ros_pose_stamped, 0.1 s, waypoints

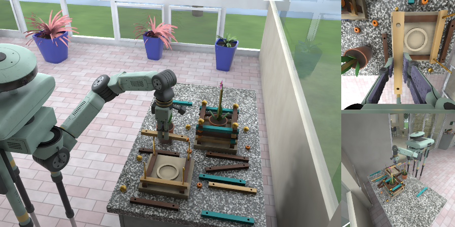R 676 125 179, -1 0 -100, -4 -100 0, 19. Base. Camera 867 -796 967, -14 79 -59, 98 18 0
pose: {position: {x: 0.6764, y: 0.1250, z: 0.1794}, orientation: {x: 1.000, y: -0.018, z: -0.007, w: 0.000}}
gripper: {position: 0.0189}
base: {forward: 0.0000, left: 0.0000, turn_left: 0.000}

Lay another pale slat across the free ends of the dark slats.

pose: {position: {x: 0.7180, y: 0.1020, z: 0.1790}, orientation: {x: 1.000, y: -0.009, z: -0.001, w: -0.001}}
gripper: {position: 0.0001}
base: {forward: 0.0003, left: 0.0003, turn_left: 0.000}
